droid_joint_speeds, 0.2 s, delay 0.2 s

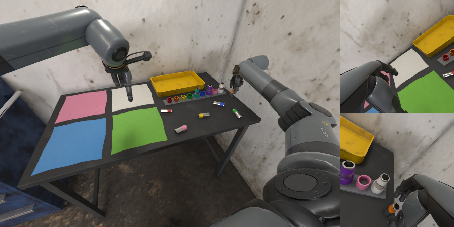R joints 40 71 -28 56 64 -57 19, 632 -670 867, 0 1 -100, 88 -48 0, 44, tips 16 16 123, 26 77 125, 6 77 125, -13 40 66. L joints 103 41 -77 80 -105 78 -117, 605 -49 1024, 0 0 -100, -100 0 0, 71, tips 17 13 122, 29 -105 124, 6 -44 75, -13 -40 67. Torso joints 550. Base. Camera 127 -32 1310, 68 -28 -68, -38 -92 0

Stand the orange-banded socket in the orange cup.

[-0.01, 0.00, 0.00, 0.00, 0.00, 0.01, 0.00, 0.54, 0.000, 0.000, 0.000, 0.000, 0.000, 0.000, 0.000, 0.000, 0.000, 0.000, 0.000, 0.000, 0.00, 0.00, 0.00, 0.00, 0.00, 0.00, 0.00, 0.26, 0.000, 0.000, 0.000, 0.000, 0.000, 0.000, 0.000, 0.000, 0.000, 0.000, 0.000, 0.000, 0.000, 0.000, 0.000, 0.00]
